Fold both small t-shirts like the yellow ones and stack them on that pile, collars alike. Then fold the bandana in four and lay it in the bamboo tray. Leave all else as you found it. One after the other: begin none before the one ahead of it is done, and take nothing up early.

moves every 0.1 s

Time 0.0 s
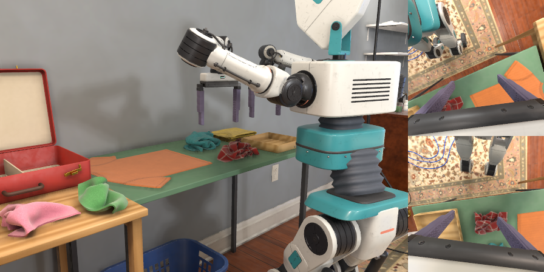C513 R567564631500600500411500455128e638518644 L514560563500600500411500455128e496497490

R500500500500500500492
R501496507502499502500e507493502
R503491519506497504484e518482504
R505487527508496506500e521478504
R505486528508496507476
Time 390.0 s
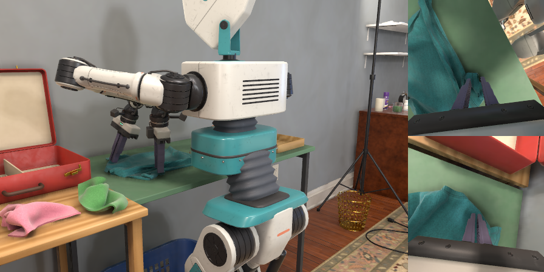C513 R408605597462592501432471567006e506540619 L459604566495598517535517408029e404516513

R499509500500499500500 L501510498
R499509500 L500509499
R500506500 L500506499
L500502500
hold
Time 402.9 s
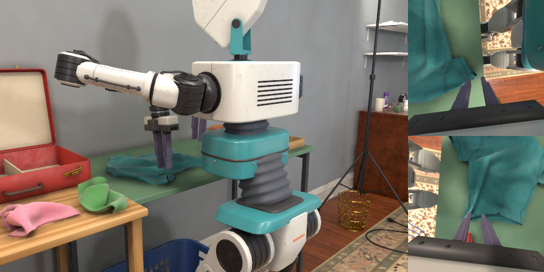C513 R495586607493600500432495573030e563529645 L468595540507599493572490431030e413511492

R518509503500500498500 L500503502502497502500
R516509501500501498500 L500503502502498502500
R515510500 L499504502502497502500
R514512500501500499500 L499504502502496502500
R512514500502500500500 L500504502502496502500
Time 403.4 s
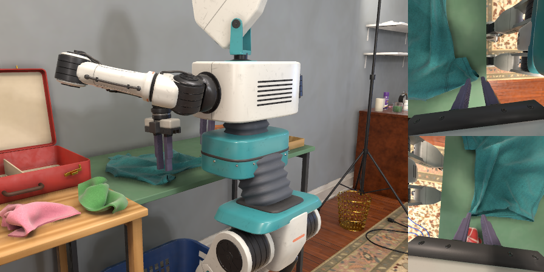C513 R504592608495600502432496573030e570531646 L467597541503600497576495436030e413512492

R510515499503500500503 L500505502502497502500
R510516499 L499506503502497502500
R508516499502500500500 L499506502502496502500
R504510499 L500504501
hold
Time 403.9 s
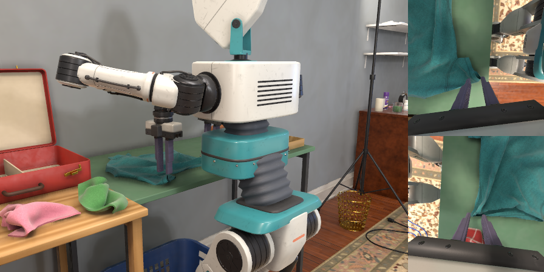C513 R508599607495600505432493573033e573535646 L467600542500600500580500440030e413512494

R500500500
hold
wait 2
R499505500 L502503500
R499509500 L504507499
R499511499500500499500 L504509499
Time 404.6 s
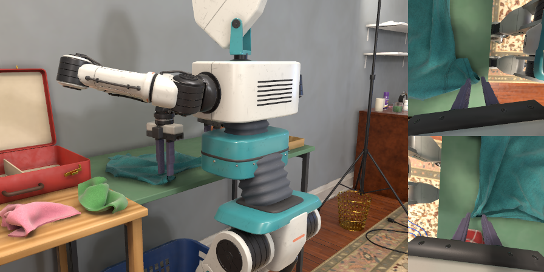C513 R507601607495600505432493573033e573536645 L468602542500600500580500440030e413513495

R499512499 L503510499
R499513499 L501511499
R500514500 L500512500
R500514500 L500514501e500505505
R500514500 L500514500
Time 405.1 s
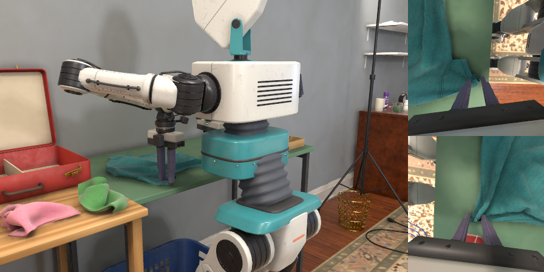C513 R507609607496600505432493573033e573539645 L469608542500600500580500440030e413517498

R500508500 L500508500
R500503500500500500497 L500503500
hold
R500500500
R500499500500500500509
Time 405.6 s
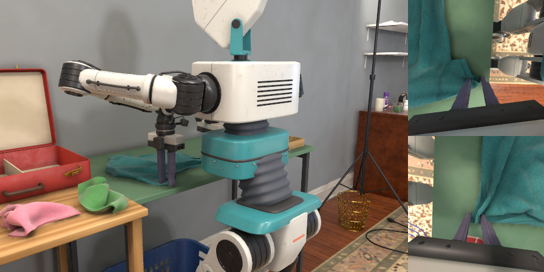C513 R507610607496600505432494573030e573541645 L469610542500600500580500440030e413518498

hold
R500500500
hold
hold
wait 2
R500501500
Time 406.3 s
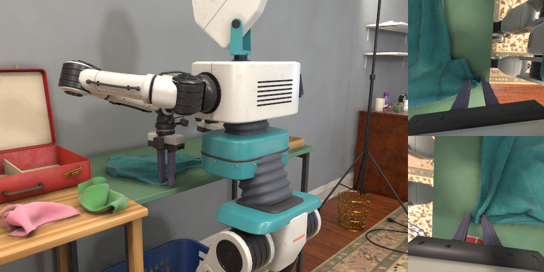C513 R507610607496600505432493573032e573541645 L469610542500600500580500440030e413518498

R500502500 L500501500
R500503500
R499503500 L500501500
R500503500 L500501500
L500502500
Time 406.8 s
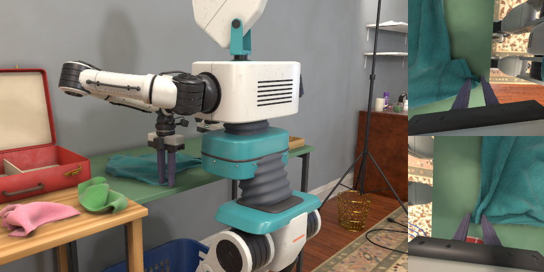C513 R507611607496600505432493573032e573541645 L469610542500600500580500440030e413518499

hold
hold
R499503501500500500493 L499501500500500501494
L498501501
R498503502500500501490 L498501502500500500490
R498502503 L498501502
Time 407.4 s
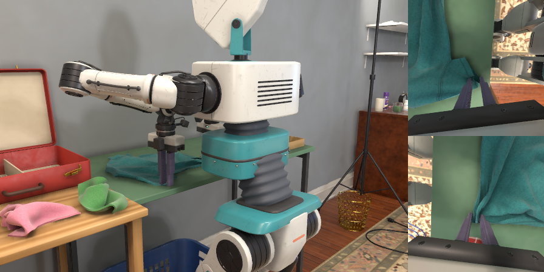C513 R506611607495600505432493573022e573541645 L468611542499600500580501440020e413518499

R499502502500500500492 L498501501500500500493
R498503503 L498501502
R498503502500500499496 L498501502500500500496
R498502502 L497502502
R499503502500500500496 L498502501500500499497
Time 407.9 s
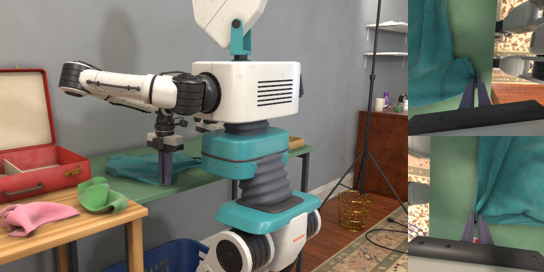C513 R506611608496600505432493573010e572541645 L467611543499600500580501440009e412518499

R498503503 L498502501
L498502501
R498502503 L497502502
hold
R499503502500500500490
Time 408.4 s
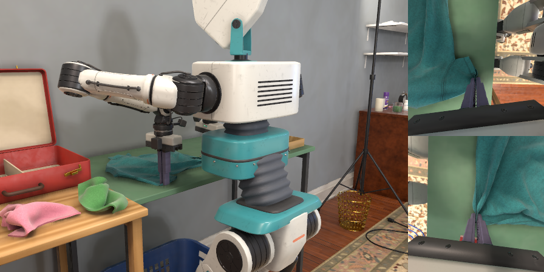C513 R505611609495600505432493573006e572541645 L467611544500600500580500440004e412518498

hold
hold
hold
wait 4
R500498501499500499500 L498495502500501500500
R499494501498500498500 L497488503499503500500
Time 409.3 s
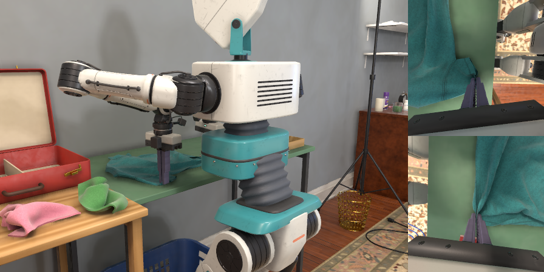C513 R505610610496600504432494573005e572541645 L466609544500600500579500439004e412518497

R499492501498500498500 L496484504499503500495
R499491501498500498500 L496484504500503500500
R499492501 L497485504499503500500
R499494501499500499500 L496486504498503499500
R499495501499500499500 L496487505498502498500
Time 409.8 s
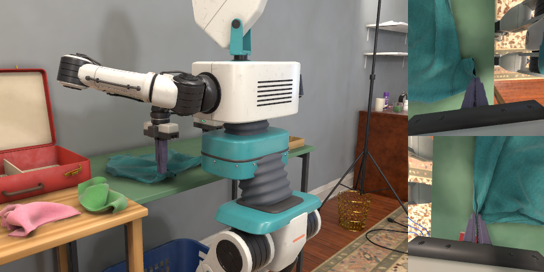C513 R504606610498600502432498573005e571539645 L464601546501600498576499434003e413513496

R499495501499500498500 L495487505499502498500
R499496501 L495487505499503499500
R499497501499500499500 L495489505498502499500
L498494503
hold
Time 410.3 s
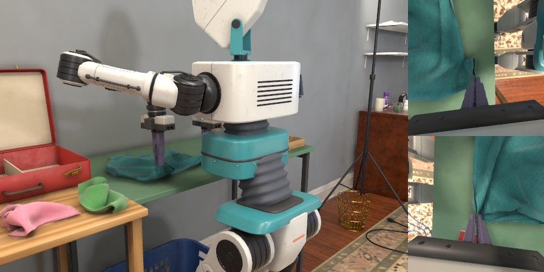C513 R504604611501600500432500574005e570538645 L462595549503600496573495432003e413511495

hold
hold
R500498501498499499500 L497493502500501499500
R499496502496499497500 L494485505499502498500
R499495502496500496500 L492483507499502498500e503490499
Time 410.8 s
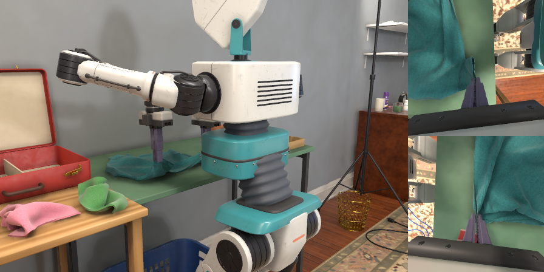C513 R503603611503600496432505573005e570538645 L460591550505600495572493431003e413510494

R498495502497500497500 L491484509499502499500e502491501
R498495503497500497500 L490485510499502499500e502495503
R498496504496500497500 L490487511499502499500
R497496504497500497500 L487488514499501499500
R496496504498499498500 L485487516
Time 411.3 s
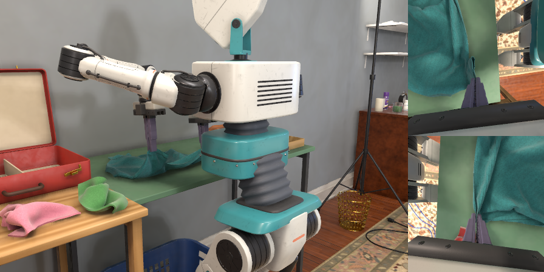C513 R502600613509599491432513572005e567536645 L454583557507600493570491429003e414507495

R496497504498500498500 L484489517
R496497505498500498500 L484491517500501500500
R496497505498500498500 L485494516499501500500
R496498504 L486496514
R497499503499500499500 L488498513500500500500
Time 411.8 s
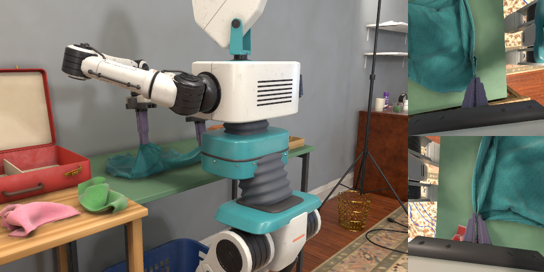C513 R500599615512599487433517572005e564536644 L446579565507599492570489429003e415507500

R497499503499500499500 L489498512500500499500
R497499503498500499500 L488499512
R497500503498500498500 L487499513
R496500504498500498500 L486501515e503499511
R496500505498500498500 L484503517499500500500e504499514
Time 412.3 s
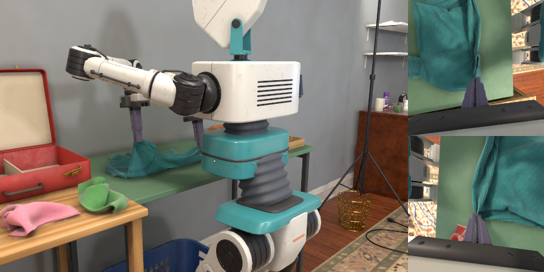C513 R498599617515598484433522571004e562536644 L439579572508599491569488429003e416507505

R496501505498500498500 L482504519
R496501505 L482506519
R496502504498500498500 L483508518500500500500
R496502504498500498500 L484509517
R496503504498500498500 L485512515500500499500
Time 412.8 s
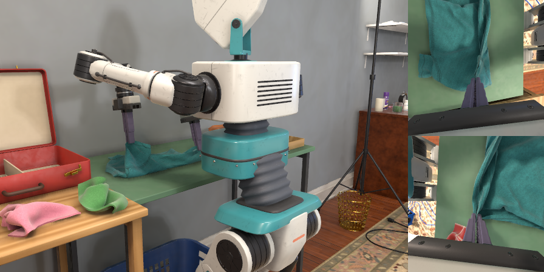C513 R496600620518596480434527570004e558536643 L430583582509599490569486429003e418510514

R496503504498500498500 L486513514
R496503504498500498500 L487515514499500500500
R497504504498500498500 L488516513
R498505503498500498500 L490517511500500500500
R498504502498500498500 L491517510
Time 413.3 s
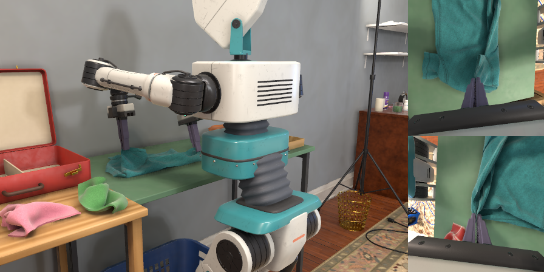C513 R494602622522595477435532569004e555538642 L423592589511599489569484430003e421516522

R498504501 L492516508500500500500
R498504501499500499500 L494515506
R499504501498500499500 L496515505500500500500
R499504501498500498500 L497516503500500499500
R499504501498500498500 L497518502499500499500
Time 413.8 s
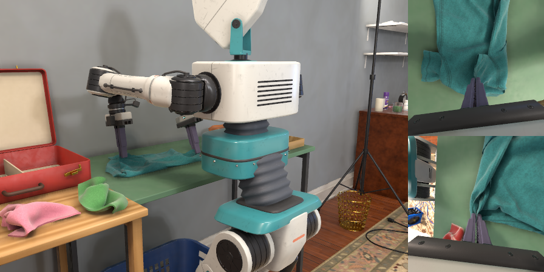C513 R493604622524593474436536568004e552539641 L420601592512599488569483430003e422522526

R500504501 L498518502
R500503501499500499500 L499512501
hold
hold
hold
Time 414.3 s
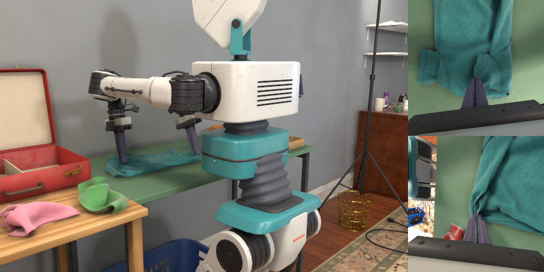C513 R493605623525593472437537568004e551540641 L420605592512599488569483430003e423525528

R500502501500500500515 L500501501500500501515
R498503502500500500513 L499502502501500501514
R497502503501500500500 L498502503502500502500
R497501504502500501517 L496501504503500502507
R496500504 L495500505503500502500
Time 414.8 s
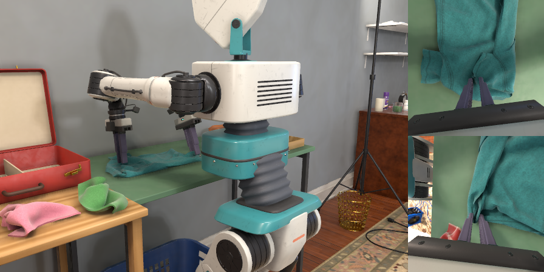C513 R492606624525593474436536568017e550540640 L419606594509599491570487429017e423524527

R496500504501500502505 L495500505502500502500
R496500504502500502500 L496499505502500502500
R496498505502500502500 L496498505502500502500
R496497505502500502500 L495497504503500502500
R495498505503500502500 L495497504503500502500
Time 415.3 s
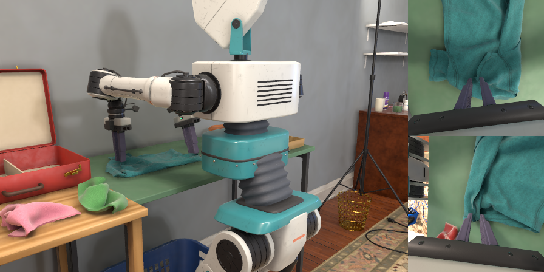C513 R490605627521595477435531570023e550539640 L416605596505600495570493429022e422524527

R496498504503500502500 L496497505502500502500
R496498503502500502500 L496498505502500502503
R498499503
L499499500
hold
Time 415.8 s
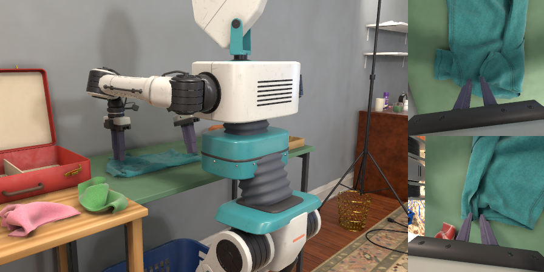C513 R488604628519596480435528570023e550538641 L415604598503600498570496429025e422523526

R500500500
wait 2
R497492502502500503503 L499493502502500502500
R495485504505500505505 L497486504504500504503
R493482506506500506500 L497483505505500505500
R492483507506500505506 L497485506504500505505e499487495
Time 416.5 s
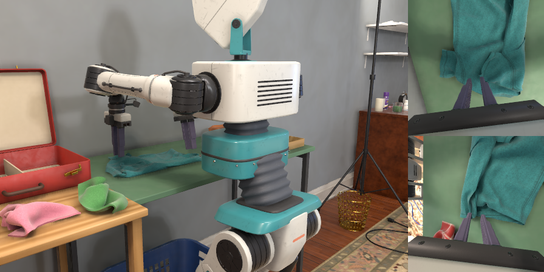C513 R486599629513598486433520572028e552535642 L414599599498600502570503429025e421520524

R491484508505500505500 L496485506504501504500e499488496
R490485508505500506500 L497486507504501504500e500489496
R489487509506500506500 L496487507504501504500e500491496
R487487511506500505500 L497487508504501504500e500493497
R486488513506500505500 L496487509505500504500
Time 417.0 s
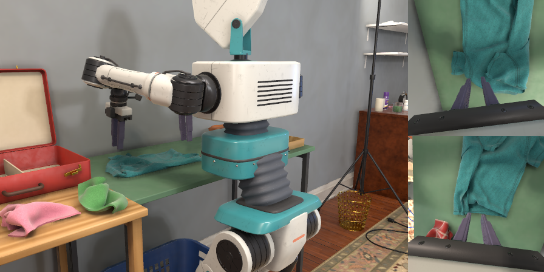C513 R480591635503600496432505573030e553530642 L412591603490599510568514428030e421514522

R485489514506500506500 L496489509505501504500
R483489515506500506500 L496489510504501504500
R483490515506500505500 L497490510504500504500
R489495509504500503500 L498495507
L499499502501501501500
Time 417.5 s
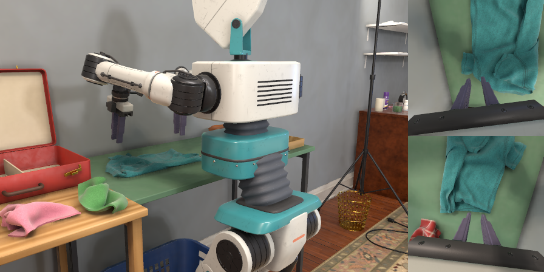C513 R473586642494600506432492573030e551528642 L410586608483597517567524430030e421512521

R500500500 L500500500
L500500500500500500500
L500500500
B501500500
B510500500
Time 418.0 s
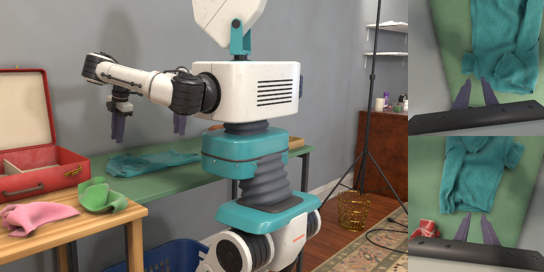C513 R473586642494600507432491573030e551528642 L410586608483597518566524429030e421512521

B524500500
B536500500
B537500500
B528500500
hold
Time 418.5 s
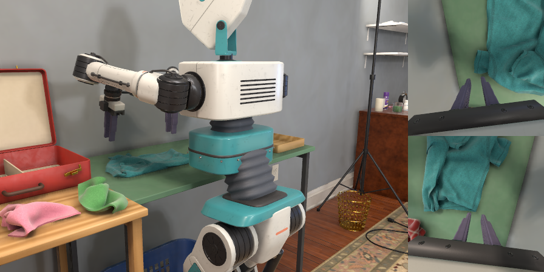C513 R461587654494600506432492573030e540528653 L399587620484597517566524429030e410512533

hold
hold
hold
hold
hold
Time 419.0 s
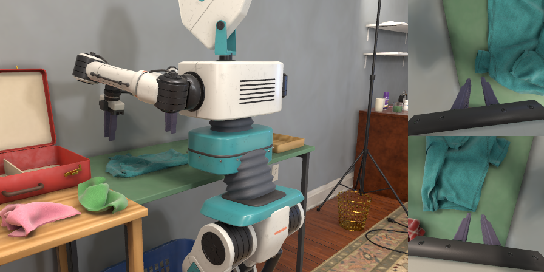C513 R462586653494600506432491573030e540528653 L400586620483597518566524429030e410512533

hold
R499505500499500499500 L500507503498501499500
R498511500498500498500 L499514505496503497500
R498514499498500498500 L499517507496504496500
R498513499498500498500 L498516506496504497500
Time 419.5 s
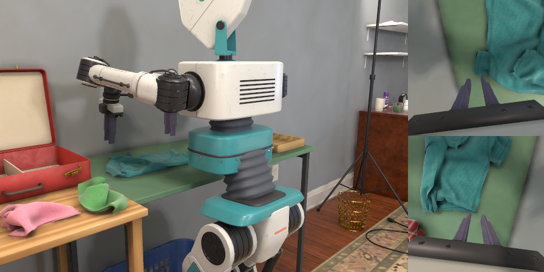C513 R461590653496600504432494573030e539529653 L399591621487598514564519426030e412515538

R498513499498500498500 L499516506496503497500
R498513499498500498503 L499516507496503497500
R498513499498500498500 L499516507496504498500
R498511500498500499500 L499515506497503498500
R499507500499500499500 L499509503498502499500
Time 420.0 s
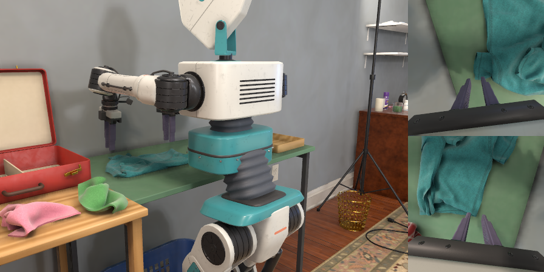C513 R460597653500600500432500573033e535532651 L399600625494600507560509421030e418523547

hold
L500500500500500500500
hold
hold
hold
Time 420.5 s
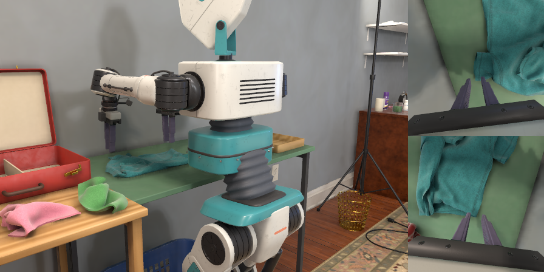C513 R460597653500600500432500573033e535533651 L398600625494600506560509420030e419524548

R499506500498500499500 L501504501
R499512499497500498500 L502508501
R499515498497500497500 L503511501
R500514499497500497500 L502510501
R500514500 L501510501
